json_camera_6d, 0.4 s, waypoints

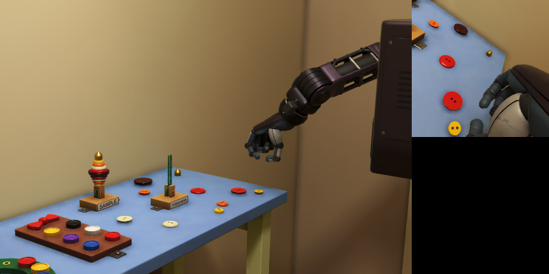R 124 55 1378, -10 99 11, -78 -15 61, 8, tips 14 24 89, 15 53 89, 5 37 61, -8 34 54, -18 33 49. Camera 424, 2 -98 -22
{"arm": {"position": [0.124, 0.055, 1.378], "rotation": [-0.617, 0.023, -0.787, -0.780, -0.151, 0.607], "gripper": 0.008, "thumb": [0.014, 0.024, 0.089], "index": [0.015, 0.053, 0.089], "middle": [0.005, 0.037, 0.061], "ring": [-0.008, 0.034, 0.054], "little": [-0.018, 0.033, 0.049]}}

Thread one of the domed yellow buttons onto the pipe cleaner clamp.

{"arm": {"position": [0.124, 0.114, 1.390], "rotation": [-0.635, -0.027, -0.772, -0.760, -0.155, 0.631], "gripper": 0.015, "thumb": [0.014, 0.020, 0.090], "index": [0.014, 0.059, 0.091], "middle": [0.005, 0.037, 0.063], "ring": [-0.008, 0.034, 0.056], "little": [-0.018, 0.032, 0.050]}}
